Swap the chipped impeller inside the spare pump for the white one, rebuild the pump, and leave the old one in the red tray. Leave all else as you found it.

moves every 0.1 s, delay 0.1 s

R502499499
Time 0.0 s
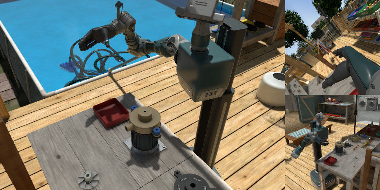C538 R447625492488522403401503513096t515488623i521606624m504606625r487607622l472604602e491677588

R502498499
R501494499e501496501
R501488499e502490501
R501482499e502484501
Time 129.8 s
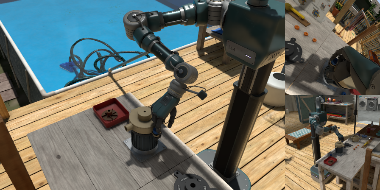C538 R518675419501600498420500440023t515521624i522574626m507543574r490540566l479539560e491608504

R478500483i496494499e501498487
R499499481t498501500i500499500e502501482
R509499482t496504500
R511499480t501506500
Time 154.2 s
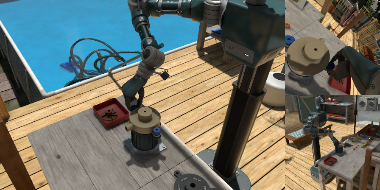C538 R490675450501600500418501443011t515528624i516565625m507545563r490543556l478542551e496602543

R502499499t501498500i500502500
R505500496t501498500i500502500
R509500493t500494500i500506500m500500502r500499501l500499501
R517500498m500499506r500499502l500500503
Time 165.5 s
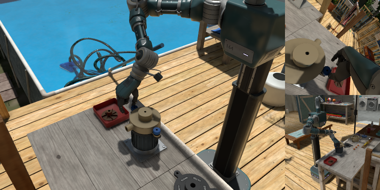C538 R485676448501600501418501443027t505516624i515573625m506544574r490540566l478539559e495601539

R527499499t515508500e500501500
R530500518t509509499e506503517
R522499523
R508500519t503501500
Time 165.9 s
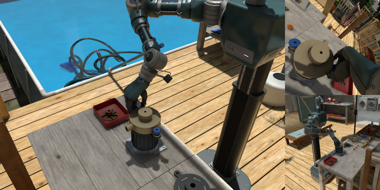C538 R493675447501600500418501443024t517521624i514576626m506544574r490540566l478539559e495602539

R497500516t496498500i501495499
R492501520t495498501i500491499
R490501522i499488499
R489501518t498499500i499484498
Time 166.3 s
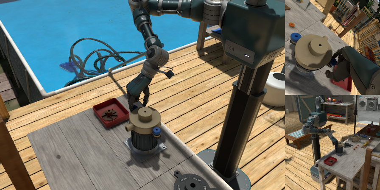C538 R493675453501600500418500442028t517521624i516584626m506544574r490540566l478539559e497601546

R479499499i500485498
R467499481i500497500e492496484
R473499479i500504501e492496484
Ri500505501e497497494
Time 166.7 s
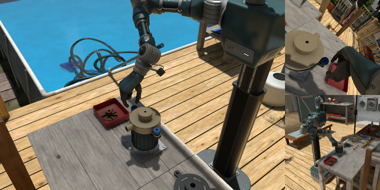C538 R484675455501600500418501443020t515520624i515568624m506544574r490540566l478539559e498600547

hold
hold
hold
hold
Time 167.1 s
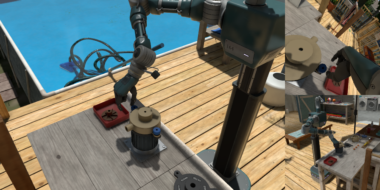C538 R481675452501600500418501443023t515520624i515573625m506544574r490540566l478539559e497600545

R501501498
R501501498
hold
hold
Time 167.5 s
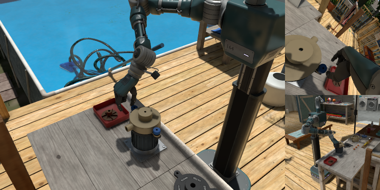C538 R481676452501600500418501443023t515520624i515573625m506544574r490540566l478539559e497600545

hold
R505499494
R509499488
R513499485
R516499484
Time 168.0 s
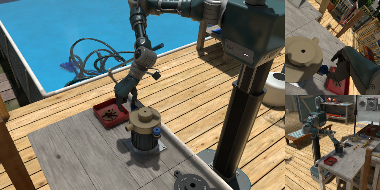C538 R482676450501600500418501443023t512520624i515573625m506544574r490540566l478539559e496600543

R519499483t508501501
R521499484t513504501
R527499498t515509501
R530500517t508508500e505500515
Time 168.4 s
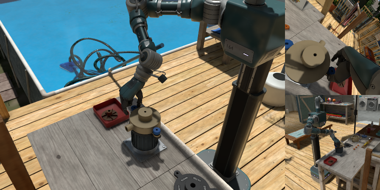C538 R489676445501600500418501443028t512515625i515573625m506544574r490540566l478539559e494602537

R522500522t510504500
R507499518t503502500
R497500515t497499500
R492500518t495498500i499491499
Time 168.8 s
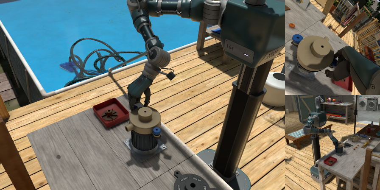C538 R495676450501600500418500443024t520523624i516580626m506544574r490540566l478539559e496602542

R490501521t496498500i499489499
R488501518i499484498
R478500499t499499500i500485498
R467499479i500496499e491496482
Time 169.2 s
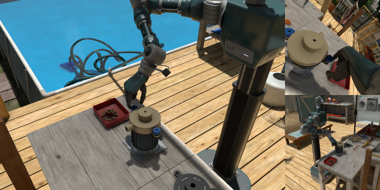C538 R491676457501600500418501443022t516521624i515573625m506544574r490540566l478539559e499601550

R477499473i500503501e489496476
R496500479i500505501
R512499486
R517498487
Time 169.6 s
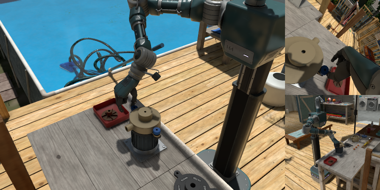C538 R482676449501600501418502443023t511519624i515571625m506544574r490540566l478539559e496600542

R519499484t509502500
R521499484t513504500
R527499498t515509500
R530499517t508509500
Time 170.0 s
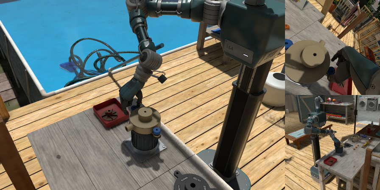C538 R488676445501600500418501443029t512514624i515573625m506544574r490540566l478539559e494601537

R523499523t509504500
R508500519t504502500
R497500515t498498500i501495500e507496518
R492501519t496497500i500491499e509495521
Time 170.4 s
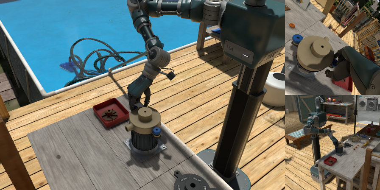C538 R495676450501600499418500443023t520523624i516580626m506544574r490540566l478539559e496602542

R490501522i499490499e509494521
R489502520i497487498
R493501499t499500500i498483498
R497499475500497500500i499491499
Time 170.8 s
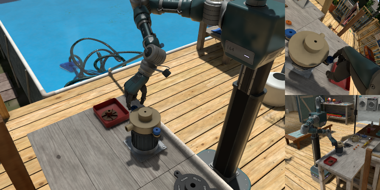C538 R491676456501600500418501443024t516521624i515576625m506544574r490540566l478539559e499600549

R499500471501478500500i499502501
R502500484500460500500i500502501e503486508
R502498499499467501500t500506500e506485515
R501496504498485501500t500511500
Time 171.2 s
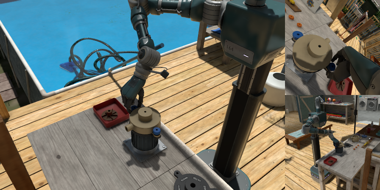C538 R490676449502600502436502423021t516521624i514571625m506544574r490540566l478539559e497598545

R501499502t500507499i501491498r500500499
Rt499499500i500498500r500501500
R501501499t499497500i500496500
R501501499500502500500i500498501
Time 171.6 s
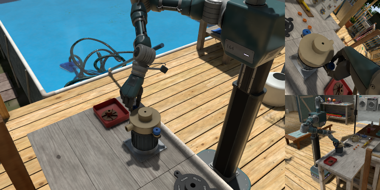C538 R490676450501600500447501415014t516526624i515566625m506544574r490540566l478539559e498596547

R502501500501520500500i500496500
R502500500501542500500t501506499i501495499e493519483
R502499500500555500500t502520495i503482494m500500498r500500498l501501498
R501499500500556500500t503532489i505470487m500500497r500500497
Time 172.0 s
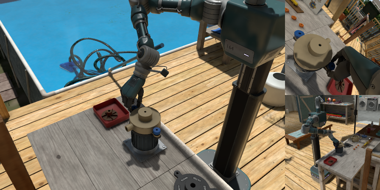C538 R490676449501600501426501433014t515525624i515565625m506544574r490541566l478539559e496600544

R501499501501538501500t503531488i505468485m500500497l501501497
R501499502501517501500t506530488m500500497r500500497
Rt510532486i504469484m500500497r500500497l500500498
Rm500500497r500500497l500500498
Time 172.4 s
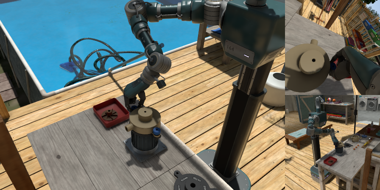C538 R490676448501600499402501480008t510530623i518562625m507544570r490541563l479540556e493606532

Rt509526490i503474488
Rt503510498i501490497m500500501r500500501l501500500
R501498504t499499500i501500500l500500501
R501499504t499499500i501501500
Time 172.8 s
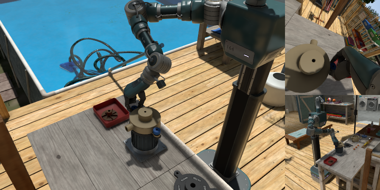C538 R490676448501600499402501480009t511529623i517563625m507544568r490541561l479540554e493606532

R501499503t499498500i500501500l500500501
R501489501i500500499
R501477500t500495500i500503500m500500501r500500501
R499464502497498501500t502493500i499507500m500500503r500500502l500500502e503483514
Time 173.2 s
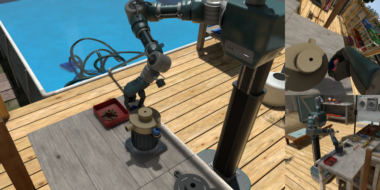C538 R490675450501600500402501481013t511527624i518567626m507544569r490541562l479540556e493605533

R496460506494495502500t503497500i498504500m500500504e507479527
R492466512490492503500t503494501i498506500r500500502
R488479516487490504500t502490501i498510500m500500502r500500502l500500502
R485487518484489505500t501485500i499515500
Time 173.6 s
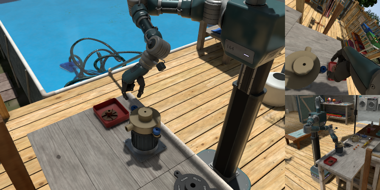C538 R488660452499600492403497475022t514521624i516572625m507544573r490541564l478540557e496598543

R485489518484488505500t501483500i500517500
R486489518484488505500t501487500i500513500l500499501
R486489517484488505500
R485490517484489505500
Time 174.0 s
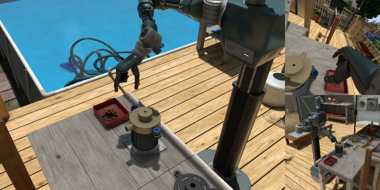C538 R481655458496595470409484461050t515502625i515592626m507544574r490541566l478540559e508598564

R486491516484489505500t500499500
R489493513487492504500l501500500
R494495509492494503500
R498496503496497502500
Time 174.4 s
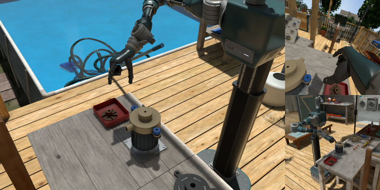C538 R474651465496586450417468453055t515499625i515594626m507544574r490541566l479539560e521597578

hold
R501500499499500500500
R501500500
hold
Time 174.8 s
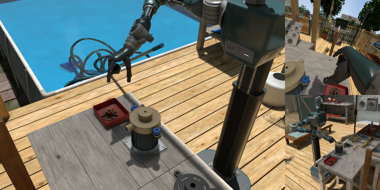C538 R474651465496585447419466452055t515499625i515594626m507544574r490541566l479539560e521597578

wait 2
R502499499
hold
R503499500
R502499500
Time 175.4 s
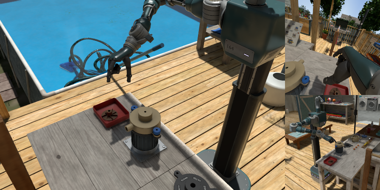C538 R474651465496585447419466453055t515499625i515594626m507544574r490541566l479539560e521597578

hold
hold
hold
hold
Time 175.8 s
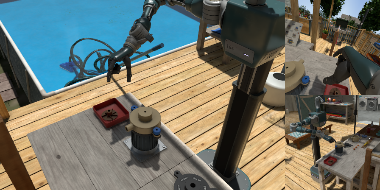C538 R474651465496585447419466453055t515499625i515594626m507544574r490541566l479539560e521597578

hold
hold
hold
hold
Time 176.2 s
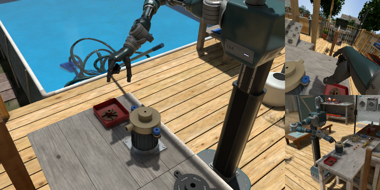C538 R474651465496585447419466453055t515499625i515594626m507544574r490541566l479539560e521597578

done
